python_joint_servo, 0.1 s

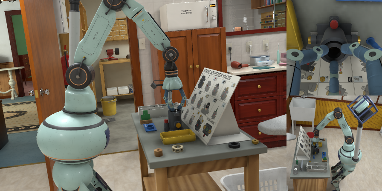R joints 7 18 121 2 34 -68, 391 -49 111, 0 0 -100, 50 86 0, 29, tips 0 -20 145, 20 11 146, -22 12 146. Torso joints 278. Base. Camera 99 -1384 449, 11 97 -19, 99 -13 -9
arm.servo_j([0.123, 0.307, 2.104, 0.031, 0.599, -1.191])
arm.gripper.move(0.029)
arm.move_thumb(0.000, -0.020, 0.145)
arm.move_index(0.020, 0.011, 0.146)
arm.move_middle(-0.022, 0.012, 0.146)
torso.move(0.278)
base.move(0.000, 0.000, 0.000)

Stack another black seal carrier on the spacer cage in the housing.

arm.gripper.move(0.052)
arm.move_thumb(0.000, -0.036, 0.147)
arm.move_index(0.032, 0.019, 0.147)
arm.move_middle(-0.032, 0.018, 0.147)
